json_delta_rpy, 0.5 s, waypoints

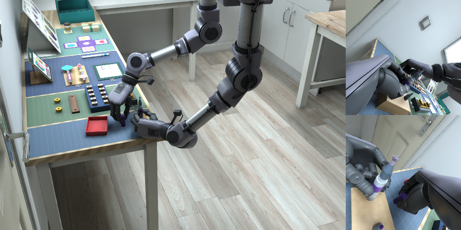R 369 -112 36, 2 2 -100, 79 62 2, 10, tips 14 33 124, 22 61 126, 5 56 125, -12 43 55, -28 40 50. L 299 -77 75, 14 -99 0, -99 -14 0, 10, tips 15 -35 124, 22 -59 125, 5 -59 125, -12 -43 55, -28 -40 51. Base. Camera 444 1184 854, -18 -83 -53, -98 21 1

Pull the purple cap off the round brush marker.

{"right": {"position": {"x": -0.2, "y": 1.0, "z": -0.7}, "rotation": {"roll": -0.1, "pitch": 0.1, "yaw": 0.0}, "grip": 0.26, "thumb": {"thumb_x": 0.0, "thumb_y": -7.0, "thumb_z": -0.5}, "index": {"index_x": 1.1, "index_y": 7.0, "index_z": -0.9}, "middle": {"middle_x": 0.0, "middle_y": 10.1, "middle_z": 0.0}, "ring": {"ring_x": 0.0, "ring_y": -1.0, "ring_z": 4.0}, "little": {"little_x": 0.5, "little_y": -1.5, "little_z": 4.0}}, "left": {"position": {"x": -0.3, "y": 0.2, "z": -0.3}, "rotation": {"roll": 0.0, "pitch": 0.1, "yaw": 0.0}, "grip": 0.00, "thumb": {"thumb_x": 4.5, "thumb_y": -28.5, "thumb_z": -12.5}, "index": {"index_x": -1.0, "index_y": 16.0, "index_z": -6.1}, "middle": {"middle_x": 0.0, "middle_y": 12.0, "middle_z": -6.1}, "ring": {"ring_x": 0.2, "ring_y": 0.4, "ring_z": 0.3}, "little": {"little_x": 0.2, "little_y": -0.1, "little_z": -0.1}}}
